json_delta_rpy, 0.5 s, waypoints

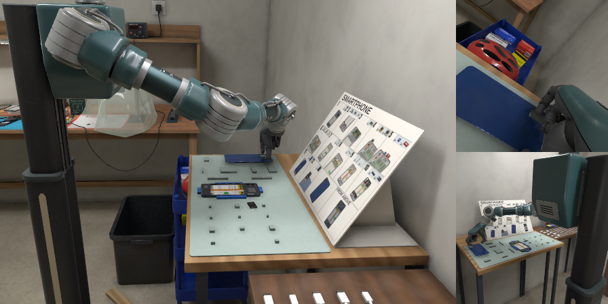R 541 194 869, -6 0 -100, 1 100 0, 34, tips 15 13 109, 15 80 111, 6 44 74, -9 40 66, -21 39 59. Base. Camera 308 -979 1306, 9 94 -33, 100 -8 2

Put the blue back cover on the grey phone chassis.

{"arm": {"position": {"x": 1.8, "y": 0.0, "z": -2.1}, "rotation": {"roll": 0.2, "pitch": -0.2, "yaw": 0.7}, "thumb": {"thumb_x": 0.4, "thumb_y": -0.4, "thumb_z": 0.1}, "index": {"index_x": -0.1, "index_y": 0.1, "index_z": 0.0}, "middle": {"middle_x": 0.0, "middle_y": 0.0, "middle_z": 0.1}, "ring": {"ring_x": 0.0, "ring_y": 0.1, "ring_z": 0.1}, "little": {"little_x": 0.2, "little_y": -0.1, "little_z": 0.0}}}
